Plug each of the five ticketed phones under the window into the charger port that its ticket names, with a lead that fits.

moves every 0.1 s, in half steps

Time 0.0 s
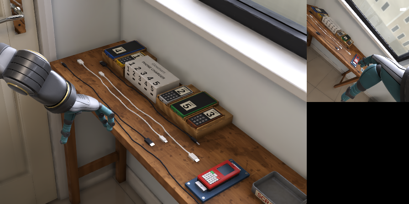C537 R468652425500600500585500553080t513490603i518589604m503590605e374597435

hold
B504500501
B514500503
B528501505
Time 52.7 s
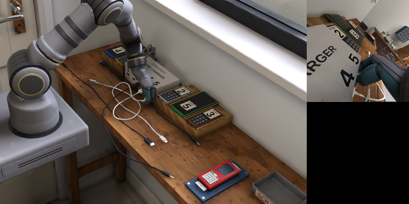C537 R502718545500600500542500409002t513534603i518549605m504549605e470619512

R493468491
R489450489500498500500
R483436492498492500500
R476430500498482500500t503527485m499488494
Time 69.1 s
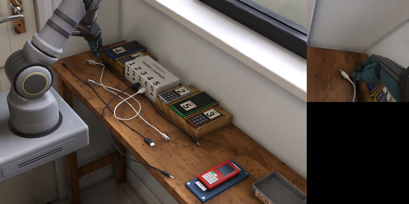C537 R454711603500600500528500596000t510542602i516540604m503540604e460613519

R496504502500498500500t501506496i501495498m499498499
R485514505500496500500t501499498i502500500m500502500
R479522506500494500500t499491500i500506501m500506501e515520514
R481526504500492500500t499488502i500509502m500508502
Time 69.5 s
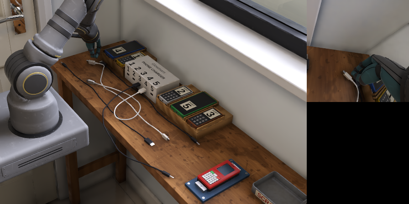C537 R452713604500600500526500597000t511538601i520543605m503543605e460614520

R488522503i501507502
R496518502t500494502i500504501
R498514500i499501500m500501500
R502512500t501500500
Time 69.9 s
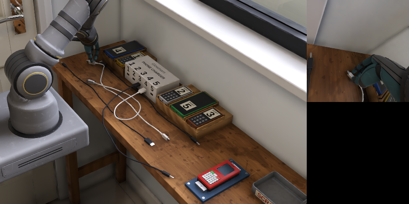C537 R451716604500600500524500597006t511530604i519549607m502548606e462617522

R502508498t501501500i499499499
hold
Rt501500500i499495499m501498499
R500500496t502505499i499493498m501496499
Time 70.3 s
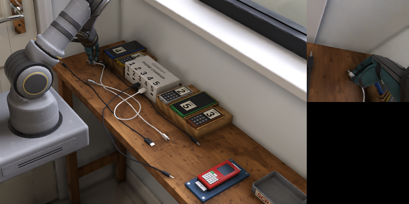C537 R451717604500600500524500597004t512530604i518546606m503547605e463618522

R499502494
Ri499495498m500498499
R501502494m500499499
R501504494
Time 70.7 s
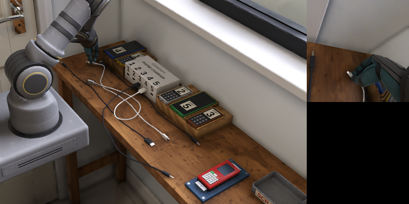C537 R450717604500600500524500597000t512532604i518543605m503545605e463617522

R501504494
R501506494
Ri500497499
R500506496500500502500m500499500
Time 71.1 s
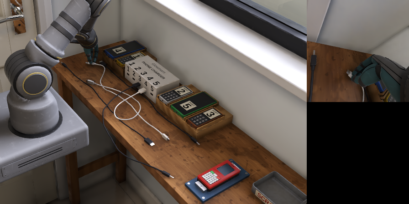C537 R450717603500600500524500597000t513531604i518542604m503545604e463617521

R500508496
hold
Rt501505499i500501500m500501500
Rt500499501i500507502m500504502
Ri500508502m500505502
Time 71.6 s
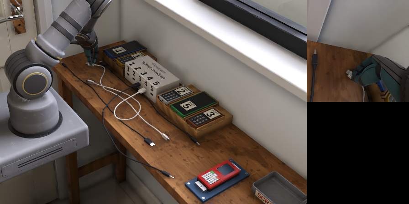C537 R450718602500600500524500597000t513532604i518542604m503544604e464618521

Ri500508502
Ri500508502m500504502
Rm500504501
Ri500506501m500504501
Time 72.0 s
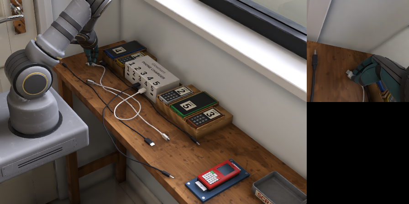C537 R450718602500600500524500597003t513531604i517547605m504547605e464618521

R502504500i500506501m500503501
Rt500497500i500508501m500505501
R504506502500496500500m500506502
R504504502500494500500i500501500
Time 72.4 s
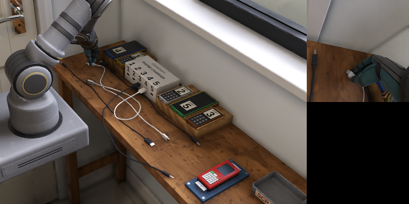C537 R450718603500600500523500597009t513529604i517554606m504548604e464618521

Rt500499500i500496500m500507503
R502506500
hold
Ri500499499m499507503
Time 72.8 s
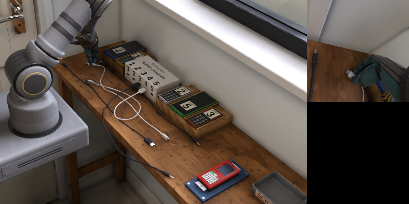C537 R450718603500600500522500598008t513529604i517551606m504548604e464618521

Rm499508504
R502504500m499509504
hold
hold
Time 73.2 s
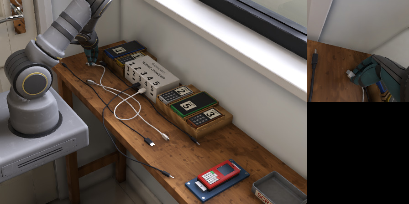C537 R450718603500600500522500598008t513529604i517550605m503549604e464618521

Rm499509504
hold
Rm500509504
Rm500506503
